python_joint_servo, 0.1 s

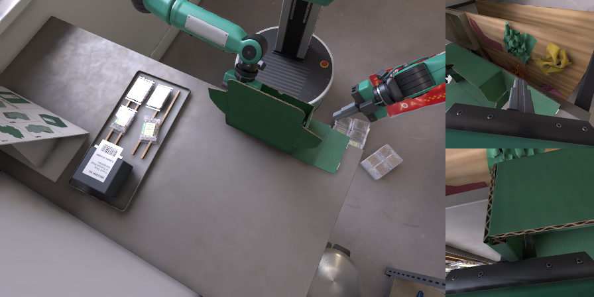R joints 90 23 -97 109 -129 86 -85, 617 -38 804, 58 -6 -81, 10 100 -1, 9. L joints 98 80 -109 124 -81 38 -152, 514 276 813, 38 -58 -72, 28 81 -51, 0. Torso joints 462. Base. Camera 967 138 1588, -26 -19 -95, -41 91 -7
right.servo_j([1.566, 0.408, -1.693, 1.898, -2.243, 1.494, -1.492])
right.gripper.move(0.009)
left.servo_j([1.712, 1.388, -1.896, 2.171, -1.420, 0.661, -2.655])
left.gripper.move(0.000)
torso.move(0.462)
base.move(0.000, 0.000, 0.000)

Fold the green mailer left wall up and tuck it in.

right.servo_j([1.561, 0.404, -1.703, 1.897, -2.267, 1.495, -1.479])
right.gripper.move(0.000)
left.servo_j([1.622, 1.392, -1.938, 2.197, -1.674, 0.506, -2.637])
